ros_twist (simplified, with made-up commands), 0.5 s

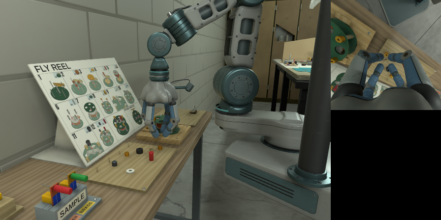R 342 263 63, 1 0 -100, -33 94 0, 24, tips 0 -21 157, 21 0 157, 0 21 157, -21 0 158. Base. Camera -233 713 317, 75 -62 -25, -64 -77 -1

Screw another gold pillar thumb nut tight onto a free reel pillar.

twist: {linear: {x: -0.003, y: 0.001, z: -0.015}, angular: {x: 0.01, y: 0.01, z: -0.01}}
gripper: {position: 0.024}
thumb: {thumb_x: 0.000, thumb_y: 0.000, thumb_z: 0.000}
index: {index_x: 0.000, index_y: 0.000, index_z: 0.000}
middle: {middle_x: 0.000, middle_y: 0.000, middle_z: 0.000}
ring: {ring_x: 0.000, ring_y: 0.000, ring_z: 0.000}
cmd_vel: {linear: {x: 0.000, y: 0.000}, angular: {z: 0.000}}
